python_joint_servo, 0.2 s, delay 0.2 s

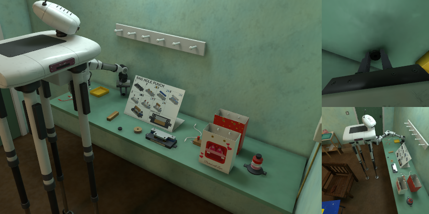R joints -48 91 113 69 82 68 122, 843 168 789, 2 2 -100, -61 79 0, 28. Torso joints 664. Base. Camera -726 -1129 1834, 75 44 -50, 53 -85 4
arm.servo_j([-0.830, 1.580, 1.964, 1.200, 1.437, 1.192, 2.133])
arm.gripper.move(0.028)
torso.move(0.664)
base.move(0.000, 0.000, 0.000)

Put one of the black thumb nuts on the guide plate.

arm.servo_j([-0.991, 1.736, 1.956, 1.571, 1.550, 1.067, 1.604])
arm.gripper.move(0.001)
